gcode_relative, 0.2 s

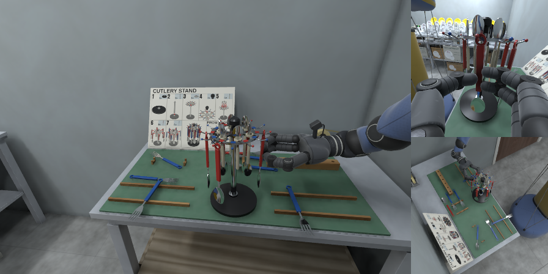R 611 -388 184, -14 98 -10, 99 14 0, 6, tips 0 -15 159, 15 13 160, -15 13 161. Base. Camera 76 -320 504, 88 16 -44, 15 -99 -5

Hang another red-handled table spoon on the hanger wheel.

G91 G1 X1.4 Y-0.3 Z0.0 A-0.3 B0.2 C0.5 S0.0
